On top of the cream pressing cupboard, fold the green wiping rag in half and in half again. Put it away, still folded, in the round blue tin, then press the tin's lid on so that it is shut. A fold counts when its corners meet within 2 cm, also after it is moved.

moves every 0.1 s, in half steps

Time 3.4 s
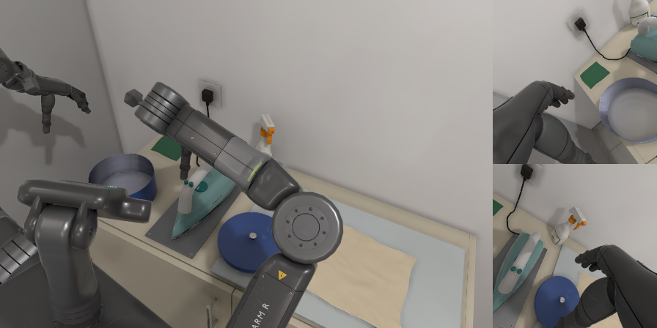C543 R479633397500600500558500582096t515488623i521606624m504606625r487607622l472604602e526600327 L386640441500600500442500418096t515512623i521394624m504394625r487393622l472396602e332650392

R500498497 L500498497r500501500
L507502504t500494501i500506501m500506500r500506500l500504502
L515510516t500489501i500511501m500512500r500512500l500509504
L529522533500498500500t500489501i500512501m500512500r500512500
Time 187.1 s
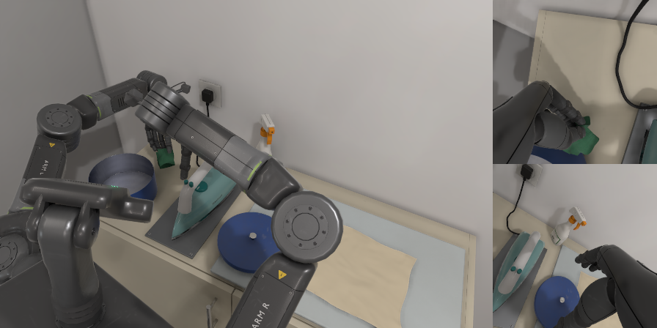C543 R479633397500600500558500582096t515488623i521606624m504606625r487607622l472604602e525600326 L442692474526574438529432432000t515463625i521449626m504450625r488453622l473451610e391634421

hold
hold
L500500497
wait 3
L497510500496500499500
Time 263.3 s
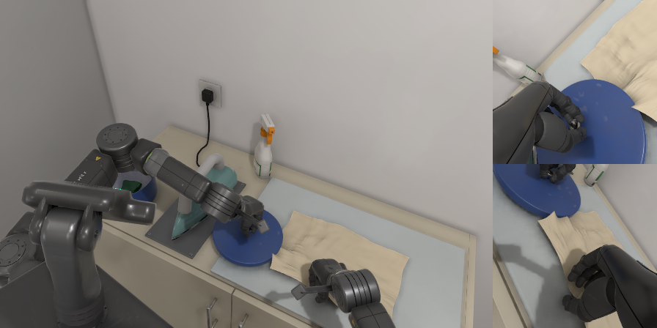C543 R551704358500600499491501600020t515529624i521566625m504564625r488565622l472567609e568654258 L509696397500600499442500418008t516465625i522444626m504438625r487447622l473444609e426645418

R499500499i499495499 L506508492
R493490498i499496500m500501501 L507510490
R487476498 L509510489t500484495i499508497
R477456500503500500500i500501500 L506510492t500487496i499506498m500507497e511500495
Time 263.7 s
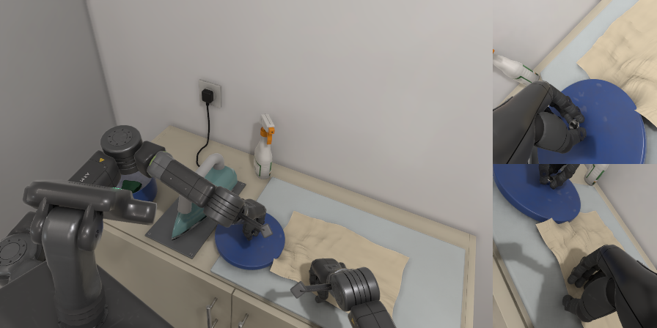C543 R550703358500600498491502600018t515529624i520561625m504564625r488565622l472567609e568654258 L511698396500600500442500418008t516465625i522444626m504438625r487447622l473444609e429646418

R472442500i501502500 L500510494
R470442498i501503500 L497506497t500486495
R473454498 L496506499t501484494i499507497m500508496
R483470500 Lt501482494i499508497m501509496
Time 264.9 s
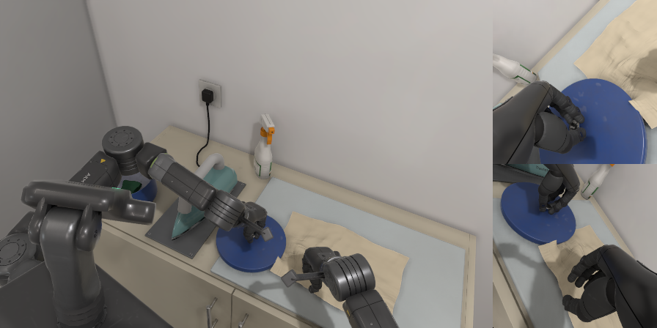C543 R544691358500600499491501600021t516530624i521566626m504565626r488565622l472567609e568651259 L511699395501600500443500418009t515465625i522445626m504438625r487447622l473445609e429646417

Rt549537481i504556489m499550502r497537501l495515499
Rt542552465i505561477m500575484r496555493l491536492
Rt513557456i504545475m501567474r496561479l489544483
Rt494541466i502525481r498540480l493537480
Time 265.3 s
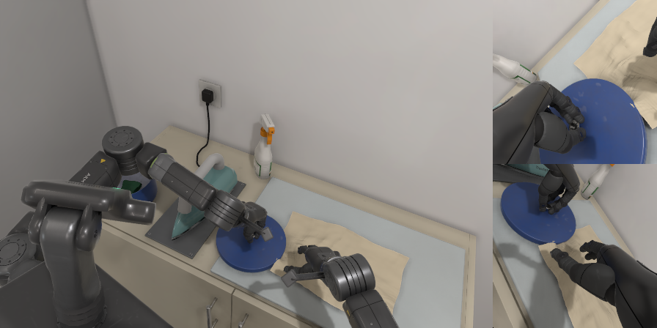C543 R544691358500600499491501600039t571581592i526632608m504637617r483619617l463600603e568651259 L511699395501600500443500418009t515465625i522445626m504438625r487447622l473445609e429646417

Rt492518485i500507494m501510492l498515490
Rt493505498i500498502m500495504r500508493l500505495
Rt494496508i502492507m500457521r501487509l500496503
Rt488488514i502481515m500409504r504433515l505465513
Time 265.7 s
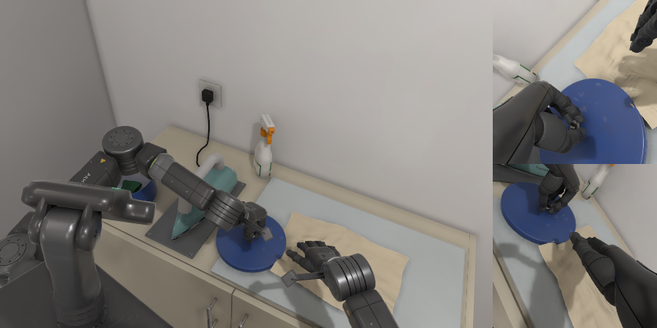C543 R544691358500600499491501600022t559600579i527636604m504637616r483638604l461616592e568651259 L511699395501600500443500418009t515465625i522445626m504438625r487447622l473445609e429646417

Rt480482516i502476516m501401460r507400482l514428496
Rt479484511i501482512m501435442r506417449l516427466
Rt483491503r504464441l506456455
Rt492495501i500494503r501496467l505490465
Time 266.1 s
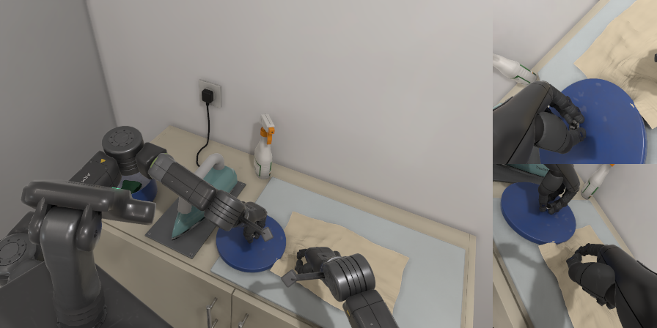C543 R544691358500600499491501600000t536582594i529614620m505539572r490536570l475536569e568651259 L511699395501600500443500418009t515465625i522445626m504438625r487447622l473445609e429646417

Rt497497500m500500493l503501486
Rt500497501m500501495l502501495
R489502503503500500500l501500498
R477506508t500499500e501494510 Lt502481493m500510495
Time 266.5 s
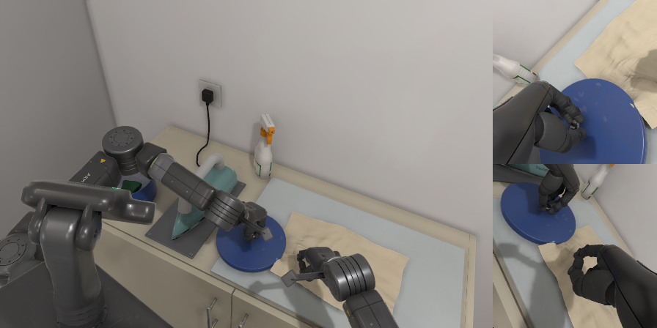C543 R544691358500600500491500600000t533579595i529610621m505540565r490538559l478537555e568651259 L511699395501600500443500418009t515465625i522445626m504438625r487447622l473445609e429646417

R462514515
R454516519 L497502500
R459520518
R470520512
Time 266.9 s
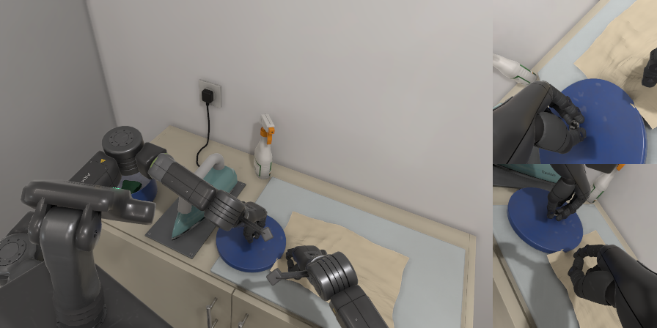C543 R537695361500600500491500600000t533579594i529610622m505540564r490538559l478537555e569650264 L511699395501600500442500418009t515465625i522445626m503438624r487447622l473445609e429646417

R483522505
R489522503
R493524501
R496522501
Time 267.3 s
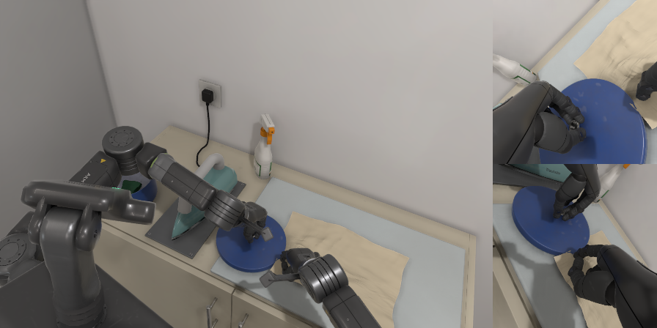C543 R535699362500600500491500600000t533579594i529610622m505540564r490538559l478537555e570652266 L511699395501600500442500418009t515465625i522445626m503438624r487447622l473445609e429646417

R497518500
R499514499
R499512499
R499510499
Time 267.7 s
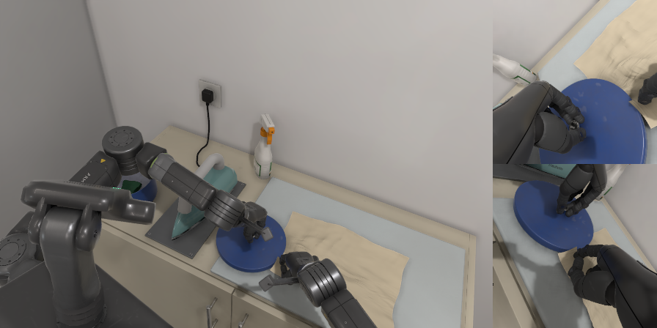C543 R535703362500600500491500600000t533579594i529610621m505540564r490538559l478537555e570653266 L511699395501600500442500418009t515465625i522445626m503438624r487447622l473445609e429646417

R497510500
R497512500
R497512500
R499514499
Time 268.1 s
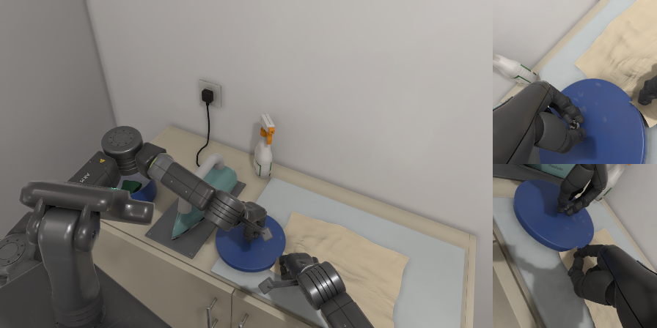C543 R535704362500600502491498600000t533579594i529610621m505540564r490538559l478537555e570654265 L511699395501600500443500418008t515465625i521445626m503438624r487447622l473445609e429646417

R499516499i500499500
R500516500
hold
Ri500497501
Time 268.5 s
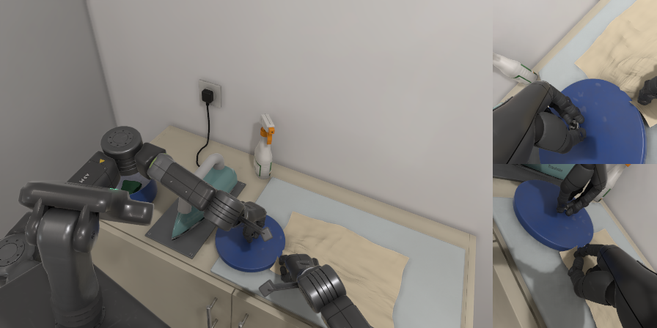C543 R535704362499600504491496600000t533579594i529611620m505540564r490538559l478537555e569654264 L511699395501600500443500418008t515465625i521445626m503438624r487447622l473445609e429646417

Ri499497501
R497514500
hold
Ri499497502
hold
Ri500496502
R500514500 Lt501481493i499508497m502510495
hold
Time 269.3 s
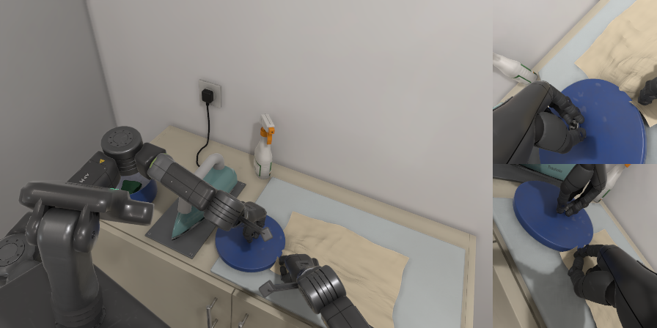C543 R535704362499600505491495600000t533579594i529611621m505540564r490538559l478537555e569654264 L511699395500600500443500418008t515465625i521445626m503438624r487447622l473445609e429646417

hold
Ri499496502
Ri499495502
hold
Ri499495501
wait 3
Ri499495502
hold
hold
Ri499494502
hold
hold
Ri499494503
hold
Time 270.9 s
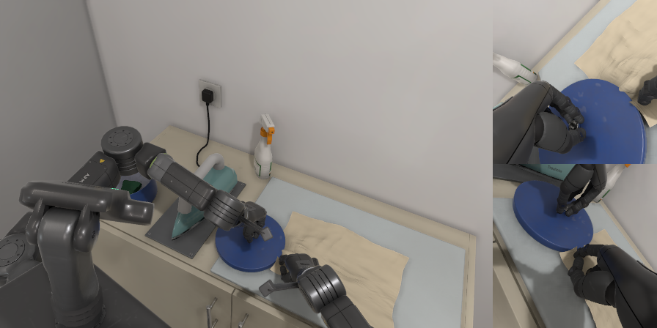C543 R535704362499600505491495600000t533579594i529610621m505540564r490538559l478537555e569654264 L511699395501600500443500418008t515465625i521445626m504438624r487447622l473445609e429646417

hold
hold
hold
Ri499494502
hold
hold
hold
hold
Ri499494501
hold
hold
hold
hold
Ri499493503
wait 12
Lt502481493i500507497
hold
hold
hold
hold
hold
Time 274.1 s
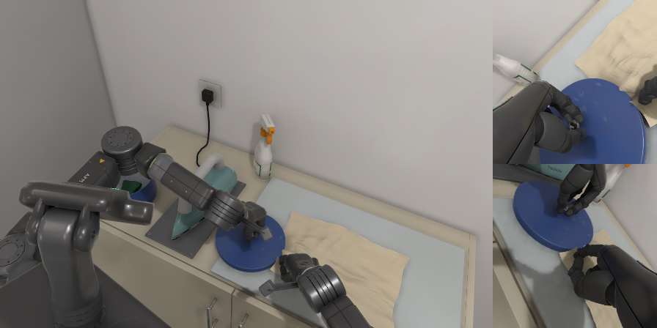C543 R535704362499600505491495600000t533579594i529610621m505540564r490538559l478537555e569654264 L511699395500600500443500418008t515465624i522445625m504438624r487447622l473445609e429646417

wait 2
R500502497489502497500
R501490499486502497500
R506478509485500495500i499493503
R512470519487500496500i499498501
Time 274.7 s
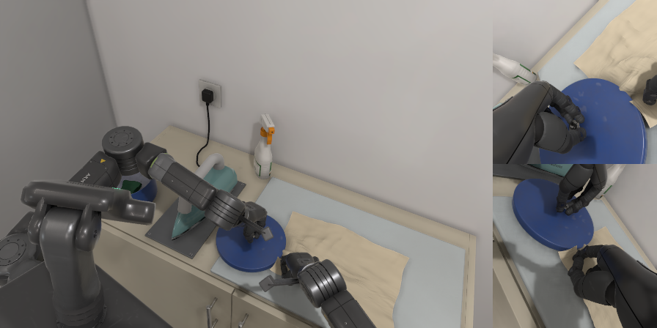C543 R535703362500600499492501600000t533578594i528604624m505540564r490538559l478537555e570653267 L511699395500600499443500418008t515465624i522445625m504438624r487447622l473445609e429646417

R514476523i500504499
R515488521i501506498
R514502520i501508497
R511510517
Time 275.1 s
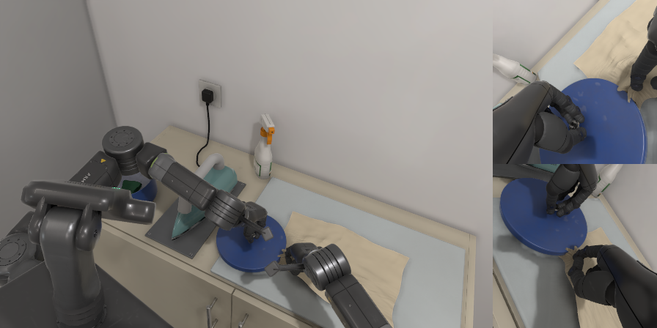C543 R539700366501600496492504600000t533579594i529608622m505540564r490538559l478537555e570652271 L511699395500600499443500418008t516465624i522445626m504438624r487447622l473445609e429646417

R505516511i500504498e501500507
R503518506
R499518501
R497518500
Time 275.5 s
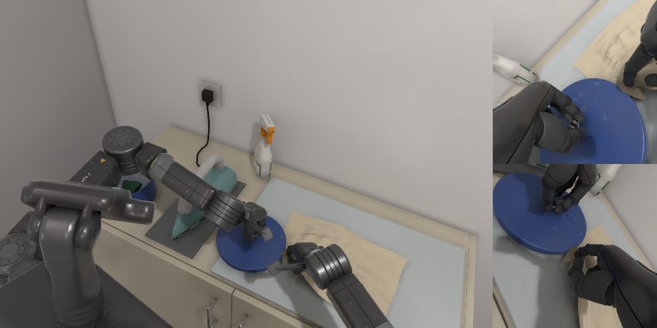C543 R540703368501600497492503600000t533579594i529613620m505540564r490538559l478537555e570652273 L511699395500600500443500418008t516465624i522445626m504438624r487447622l473445609e429646417

R497518500i500498501
R497518497
R497518497i501496501
R494518497i502495502
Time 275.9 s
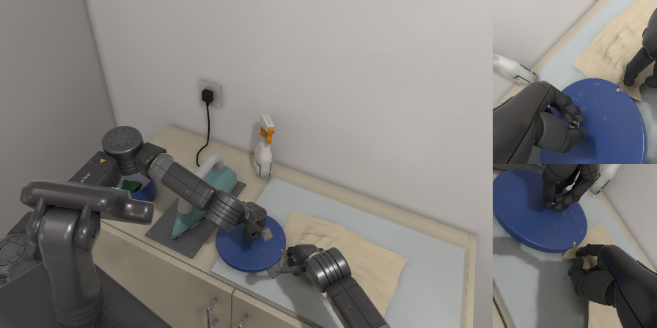C543 R540705368501600498493502600000t533579594i527614619m505540564r490538559l478537555e570653272 L511699395500600500443500418008t516465624i522445626m504438624r487447622l473445609e429646417

R494518497i502494502
R494518497i503493503
R494520497i503493503
R496522496i503492503
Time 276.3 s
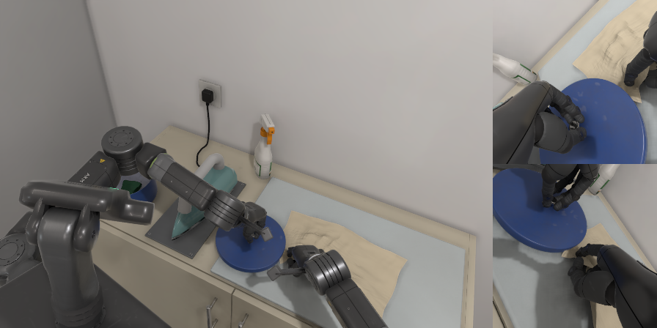C543 R540705369501600500493500600000t533578594i527613620m505540564r490538559l478537555e570654272 L511699395500600500443500418008t516465624i522445626m504438624r487447622l473445609e429646417

Ri504492503
Ri504491503
hold
R493520496i503490504
Ri503490504
Ri503489504
